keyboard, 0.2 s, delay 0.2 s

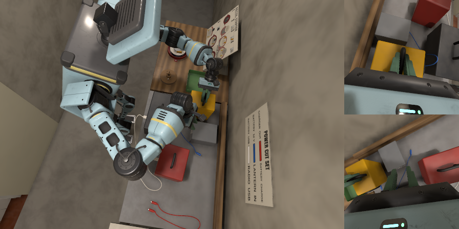R 202 838 293, 44 88 -17, -37 1 -93, 26. L 290 920 477, -10 77 -63, -99 0 15, 12. Base. Camera 1912, 10 92 38, 99 -11 0

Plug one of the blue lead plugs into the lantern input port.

L> x12
